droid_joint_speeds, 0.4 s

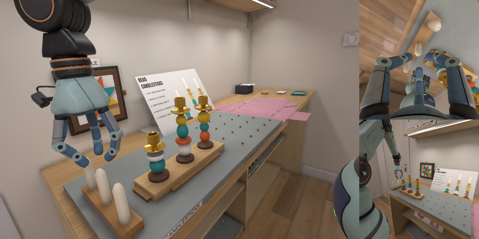R joints -36 34 91 -5 50 127, 429 320 952, -1 -1 -100, 4 -100 0, 33, tips 0 -25 146, 21 12 146, -21 12 146. Torso joints 287. Base. Camera 87 421 1109, 68 -67 -31, -72 -69 -9

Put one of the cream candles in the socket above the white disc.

[-0.01, 0.03, -0.03, -0.01, 0.02, 0.01, 0.76, 0.000, 0.000, 0.000, 0.000, 0.000, 0.000, 0.000, 0.000, 0.000, 0.000, 0.000, 0.000, 0.000]
